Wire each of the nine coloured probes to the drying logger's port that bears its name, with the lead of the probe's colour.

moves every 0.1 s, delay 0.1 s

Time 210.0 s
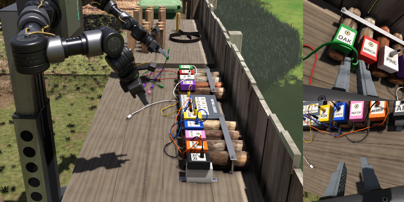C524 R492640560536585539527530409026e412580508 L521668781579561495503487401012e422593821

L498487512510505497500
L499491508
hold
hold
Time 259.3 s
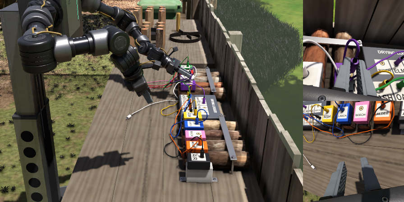C524 R495640564534585540530530410026e417580509 L550678721586546479476500403012e461618787

L499504500
L499505500
L500506500
L500507500
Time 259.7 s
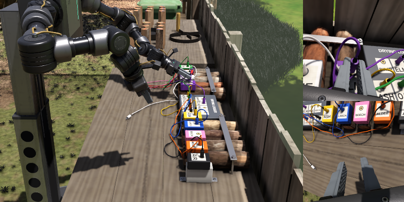C524 R495640564535585540530530410026e417580509 L550680721587545479477500403012e460619786

hold
hold
hold
hold
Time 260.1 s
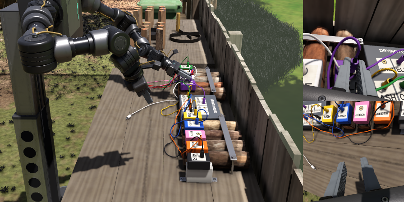C524 R496641564534585540530530410026e417580509 L550681721587545479477500403012e460620786

hold
L498505500
L498508500
L498511500
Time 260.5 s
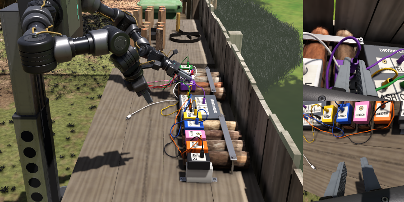C524 R495640564534585540530530410026e417580509 L550682721587545479477500403012e460621785

L498514500
L498516500
L498517500
L498516500
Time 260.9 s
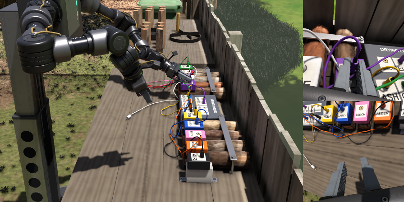C524 R495640564535585540530530410026e417580509 L550683721588543479477500403012e460622784

L498515500
L499512500
L499509500
L499505500
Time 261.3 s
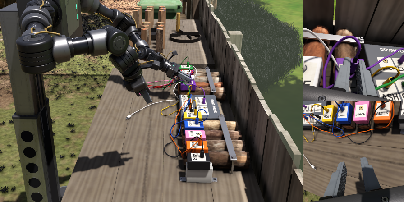C524 R495640564535585540530530410026e417580509 L550683721588543479477500403012e460622784

L498502500
hold
hold
hold
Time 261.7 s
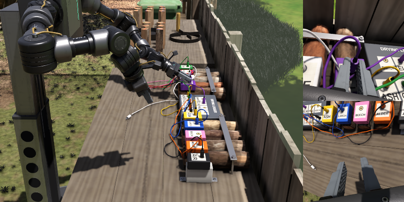C524 R495640564534585540530530410026e417580509 L550683721587545479477500403012e460621785

hold
hold
L500500500500500500500
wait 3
L500500500500500500514
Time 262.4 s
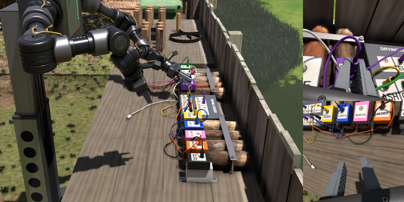C524 R495640564534585540530530410026e417580509 L550683721587545479477500403012e460621785

hold
hold
hold
L498499501
L494498502500500501500
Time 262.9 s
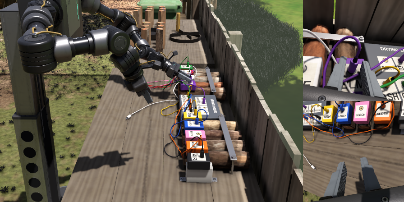C524 R495640564534585540530530410026e417580509 L550683721587545479477500403026e460621785

L489496503
L484492504
L479487505
L474480507500501501500
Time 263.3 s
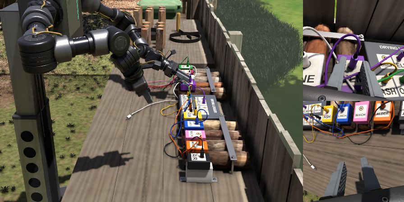C524 R495640564534585540530530410026e417580509 L545681722587545479477500403026e457620789

L469473509501504503500
L465468514502510507500
L462471520504515512500
L460482527506518517500
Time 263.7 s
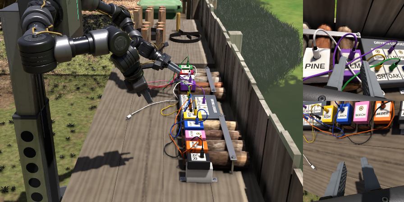C524 R495640564534585540530530410026e417580509 L532670726581551473469500405026e450607804

L460495530507519521500
L465504529508517523500
L469507527510514525500e504465506
L473507525512511526500
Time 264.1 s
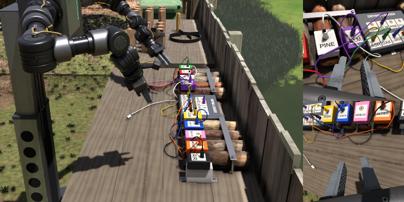C524 R495640564535585540530530410026e417580509 L517668737556574462447497415026e445591812

L474507525513508527500
L474507524514505528500
L474506524516503527500
L475506524517500526500
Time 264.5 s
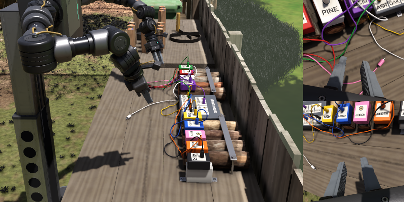C524 R495640564534585540530530410026e417580509 L507670747522594473441491420026e454583807

L473508525518498525500
L472511525519495524500e533490471
L470516527520494523500e533489468
L469524528519493521500e531493467
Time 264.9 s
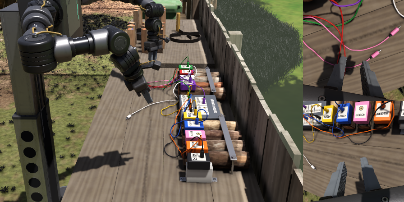C524 R495640564534585540530530410026e417580509 L496674757490599496447492416026e466579797

L470528527517493517500e526499470
L479525520512495510500
L487519513507497505500
L493510506502499502500
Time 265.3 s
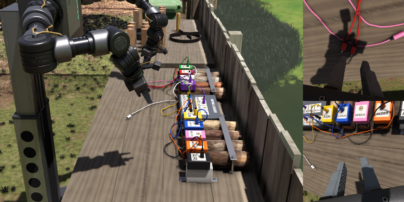C524 R496641564534585540530530410026e417580509 L486684766470594514455499411026e473581789

hold
hold
hold
hold
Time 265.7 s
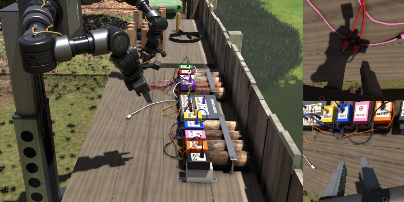C524 R495640564534585540530530410026e417580509 L484686767469594515455500410026e473581789

hold
L499506503501501501497
L498512505502502503500
L496521509505504507500
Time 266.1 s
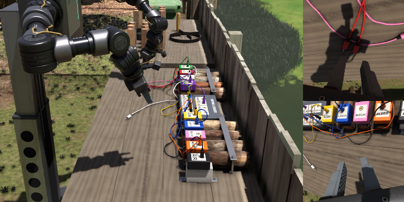C524 R495640564534585540530530410026e417580509 L484687767468593516455500411025e474583787

L495527511507506511500
L493533513509508514500
L493534514509508514500
L492532512506506510500
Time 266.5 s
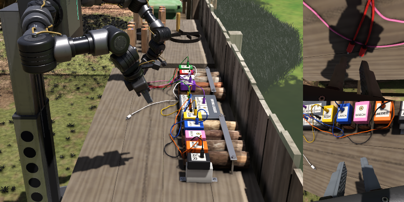C524 R495640564534585540530530410026e417580509 L482699772456585528447500415023e481596772

L492527510503503504500
L494521507
L497514504
L499509500
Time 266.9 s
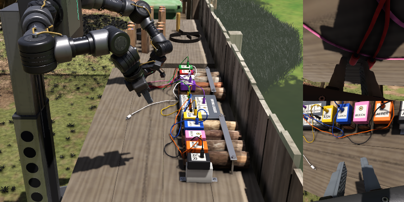C524 R495640564534585540530530410026e417580509 L479709776451581533444500417023e480604767

L500505499500500500476
hold
hold
L501503500
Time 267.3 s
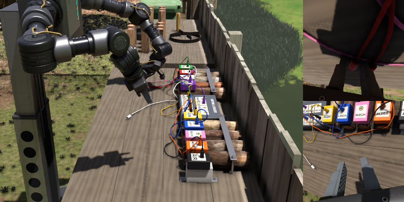C524 R495641564534585540530530410026e417580509 L479710775451581533444500417015e480605766

hold
hold
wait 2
L501498502
L501493502
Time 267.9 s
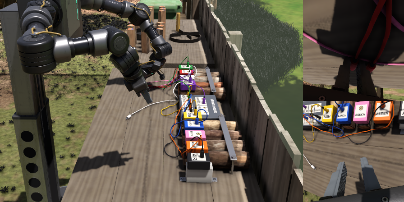C524 R495641564535585540530530410026e417580509 L479710775451581533444500417013e480605766

L501483501
L502473499500500499500
L504460498500499492500
L506453498500497484500
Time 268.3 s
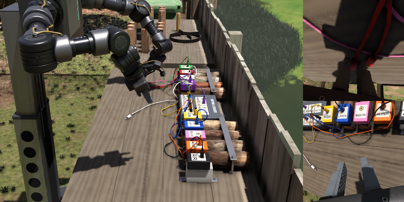C524 R496640564534585540530530410026e417580509 L480702775453582533444501417013e480596773

L509452497499495477500e481448548
L511457497498494473500e476456545
L513464496497494471500
L514469495496494471500
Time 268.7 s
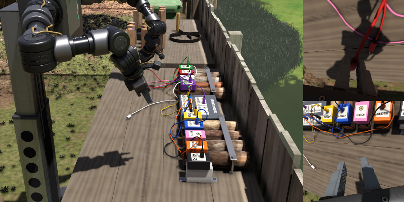C524 R495640564534585540530530410026e417580509 L484684774480593530452518414013e471578792

L516473494494494471500
L517477494493493471500
L517479495491493471500
L518480495490494471500
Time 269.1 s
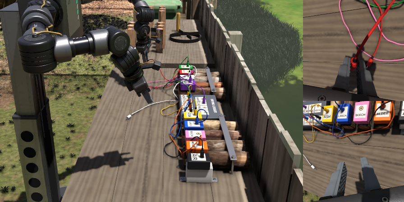C524 R495640564534585540530530410026e417580509 L491673772517596522470527408013e458573805

L520481494489494471500
L521482493488495472500
L526482491487495472500
L530483490486496473500
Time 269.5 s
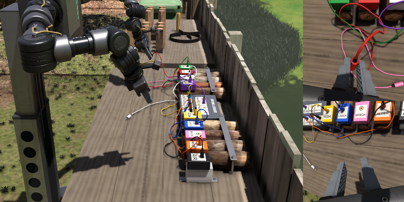C524 R495640564534585540530530410026e417580509 L499666769552585511488520403013e441578816

L537489491485497475500
L542495492486498477500e479531505
L539502495490499482500e495529498
L530507495494500488500
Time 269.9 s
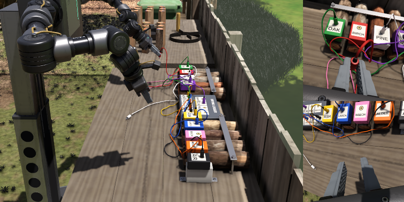C524 R495640564535585540530530410026e417580509 L513662765576565500497503400013e432588819

L519506496
hold
hold
hold
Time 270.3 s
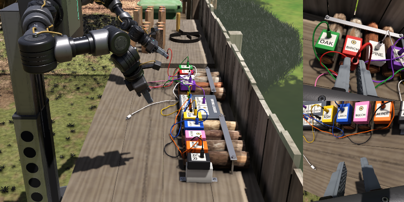C524 R496641564534585540530530410026e417580509 L520664764581559498497500400013e434591817

hold
hold
L508501500
L518500500
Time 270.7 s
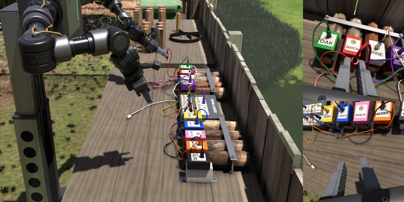C524 R495640564534585540530530410026e417580509 L520664764581559498497500400013e435591817

L531500500
L542502500
L548508500
L547517499e534508478
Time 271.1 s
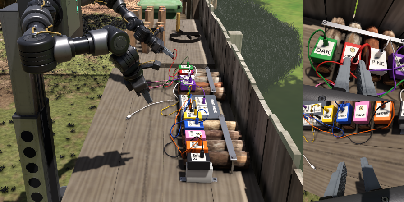C524 R495640564535585540530530410026e417580509 L533665765581559497497500400013e444592812

L539524498
L529526497
L519523498
L512516498
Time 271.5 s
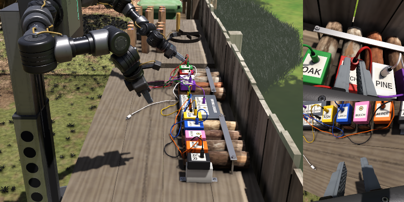C524 R496641564534585540530530410026e417580509 L548674764581559497497500400013e454598804

L506510499
L502506500
L500504500
L499504500
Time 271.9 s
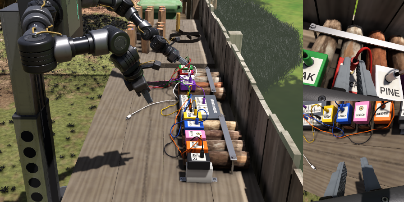C524 R495640564534585540530530410026e417580509 L551678764581559498497500400013e456600802

L499505500
L500506500
L500506500
L500505500
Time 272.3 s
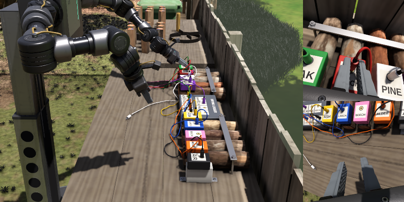C524 R495640564534585540530530410026e417580509 L551680763581558498497500400013e456601801

L499504500
hold
hold
L499506500
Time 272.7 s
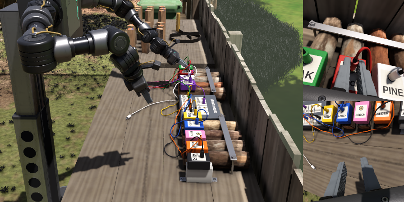C524 R495640564535585540530530410026e417580509 L551681763581558498497500400013e456601801

L499510500
L499512500
L499513500
L500516500
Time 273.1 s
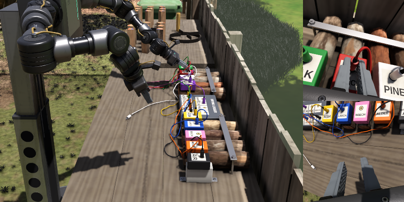C524 R495640564535585540530530410026e417580509 L551682763582557498497500400013e456603800

L500518500
L499515500
hold
L499512501
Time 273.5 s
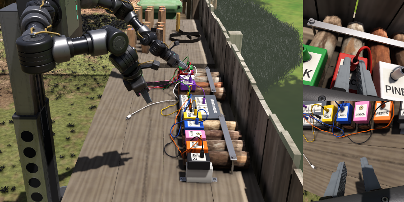C524 R494640564535585540530530410026e417580509 L551683763583556498497500400012e457604799

L499508501
L499505500
L499502500
L499501500
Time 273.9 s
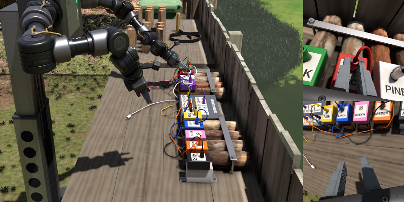C524 R495641564534585540530530410026e417580509 L551683763582558498497500400012e456603800

hold
hold
L499501500500500501514
hold
hold
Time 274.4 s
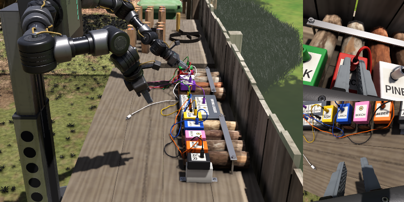C524 R495640564534585540530530410026e417580509 L551683763581558498497500400013e456603800

hold
hold
hold
L499498500
L495496500
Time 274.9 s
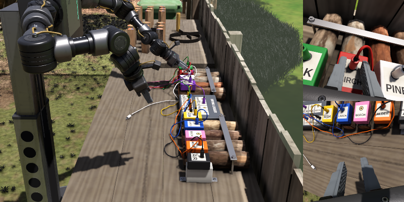C524 R495640564534585540530530410026e417580509 L551684763581559498497500400026e456603800

L490492501
L485488501
L480482501
L475475501500501501500
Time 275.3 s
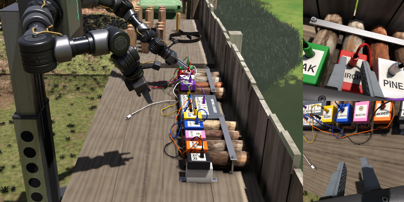C524 R495640564534585540530530410026e417580509 L546680763581559498497500400026e452600805

L469470501500504505500
L462468501501510511500e476463525
L457475500502515518500
L455488501503517522500
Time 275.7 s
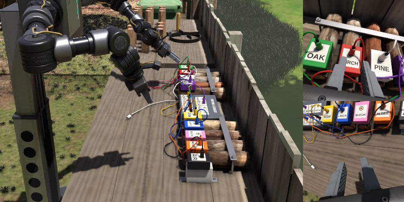C524 R495640564534585540530530410026e417580509 L533668764574566492488501401026e443587814

L457500501504517525500
L462506501505516526500
L466507501506514527500
L467508500508513527500
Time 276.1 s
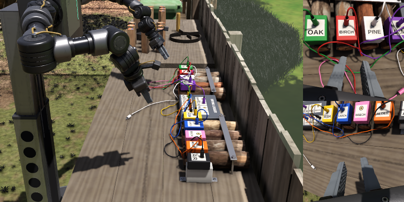C524 R495640564535585540530530410026e417580509 L516667764546587482466498406026e444580814

L467508500510511527500
L467509501511509527500e538488475
L465511501513508527500
L463513501515507527500
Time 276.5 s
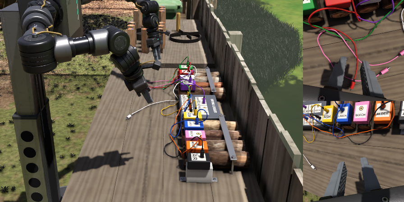C524 R495640564534585540530530410026e417579509 L503671764510599490454496411026e457576806

L460520500516505525500e542503462
L459527500517503523500e540507458
L464530501514502517500e529514466
L475526501509501511500e517516477
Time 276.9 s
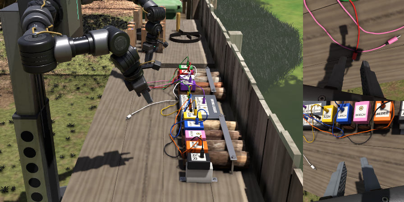C524 R495640564534585540530530410026e417580509 L487680764477597512449499414026e471579791

L485519501504500505500
L494509501
hold
hold
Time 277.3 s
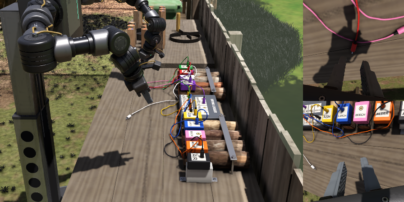C524 R495640564534585540530530410026e417579509 L482686765471594517449500414026e473582789

hold
hold
hold
L497506501501500502500
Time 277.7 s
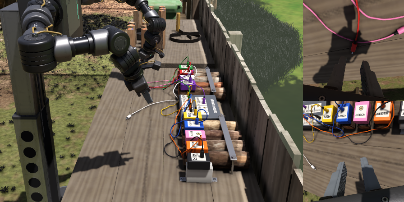C524 R495641564534585540530530410026e417579509 L482686764471594517449500414026e473582789

L495513502503500505500
L493520504507500510500
L491525504509500515500
L489530505511500519500e525533444
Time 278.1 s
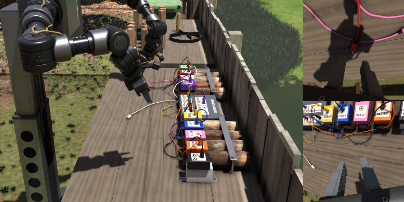C524 R495640564535585540530530410026e417579509 L480692766462590523449500414026e478589779

L489532506512500519500e521539437
L490530506509501513500e511537450
L490527505505501507500
L492522505
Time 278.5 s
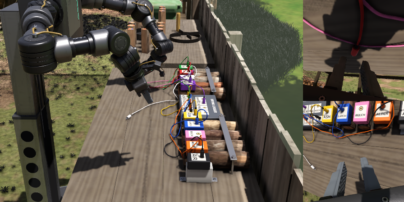C524 R496641564534585540530530410026e417580509 L476704767443575534449500414026e483604760

L495517504
L499510502
L500506500500500500473
hold
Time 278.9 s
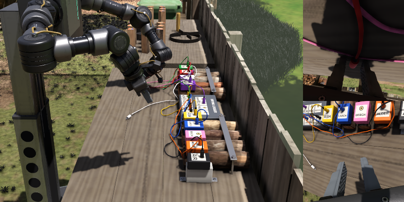C524 R495640564535585540530530410026e417580509 L474710769442574535449500414026e482608757

hold
hold
hold
hold
